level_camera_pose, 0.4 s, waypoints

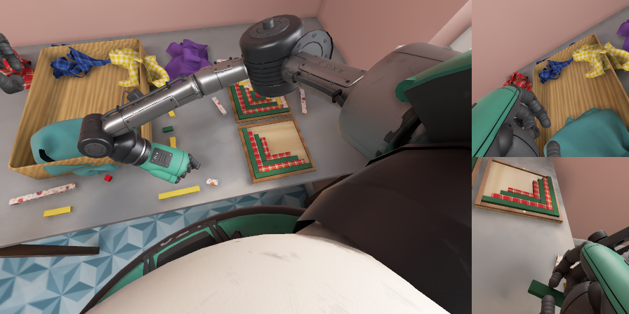R -126 498 212, 1 98 20, 97 4 -25, 4, tips 18 33 106, 18 59 108, 7 44 63, -10 41 57, -22 41 51. L -338 246 252, 0 100 0, 47 0 -88, 9, tips 18 -30 107, 18 -64 108, 6 -43 74, -10 -40 66, -22 -39 59. Base. Head -27 61. Camera 548, 3 90 43, 100 -3 0
R469624303501598520597504475004t500500500i500500500m500500500r500500500l500500500 L415562313500600500547500412009t500500500i500500500m500500500r500500500l500500500 B500500500 E500500

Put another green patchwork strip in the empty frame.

R497624311511598517576503435000t501506497i501494497 L415561313500600500547500412009t500501500
